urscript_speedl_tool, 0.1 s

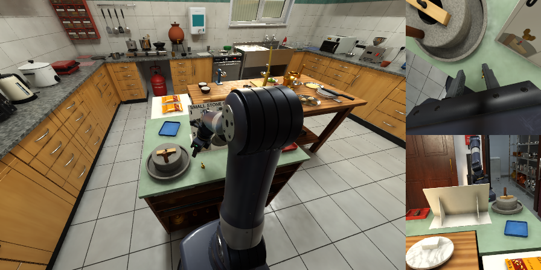R -31 532 458, -28 96 5, 49 10 87, 38. Base. Head -20 42. Camera 656, 0 67 74, 100 0 0

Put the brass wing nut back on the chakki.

speedl(in_tool([-0.091, 0.039, 0.089, -0.23, -0.42, 0.51]), a=5)
rq_move(166)
set_base([0.000, 0.000, 0.00])
set_head([0.00, 0.00])
